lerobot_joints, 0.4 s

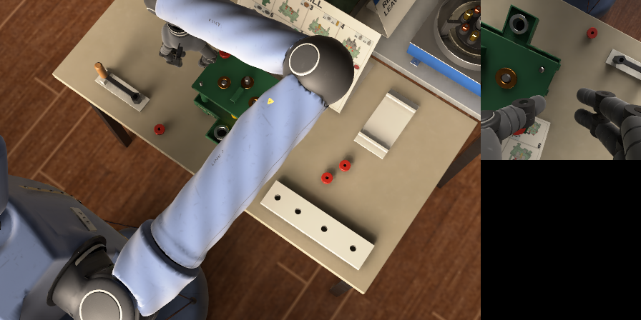R joints 113 12 -114 111 -64 15 76, 646 78 1017, 0 0 -100, -37 93 0, 39, tips 0 -31 176, 15 30 178, -15 30 178. Torso joints 733. Base. Camera 196 -504 2509, 19 20 -96, 59 -81 -5
{"j1.pos": 113.2, "j2.pos": 11.7, "j3.pos": -113.9, "j4.pos": 111.1, "j5.pos": -64.3, "j6.pos": 14.5, "j7.pos": 76.3, "grip.pos": 25, "thumb_x.pos": 0.0, "thumb_y.pos": -31.2, "thumb_z.pos": 176.4, "index_x.pos": 15.2, "index_y.pos": 30.0, "index_z.pos": 177.8, "middle_x.pos": -15.2, "middle_y.pos": 29.7, "middle_z.pos": 178.1, "t1.pos": 732.5, "forward.pos": 0.0, "left.pos": 0.0, "turn_left.pos": 0.0}

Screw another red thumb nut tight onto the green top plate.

{"j1.pos": 111.9, "j2.pos": 7.9, "j3.pos": -116.9, "j4.pos": 116.6, "j5.pos": -59.4, "j6.pos": 9.6, "j7.pos": 50.7, "grip.pos": 25, "thumb_x.pos": 0.0, "thumb_y.pos": -31.8, "thumb_z.pos": 176.4, "index_x.pos": 15.2, "index_y.pos": 30.7, "index_z.pos": 178.0, "middle_x.pos": -15.2, "middle_y.pos": 30.1, "middle_z.pos": 178.1, "t1.pos": 732.8, "forward.pos": 0.0, "left.pos": 0.0, "turn_left.pos": 0.0}
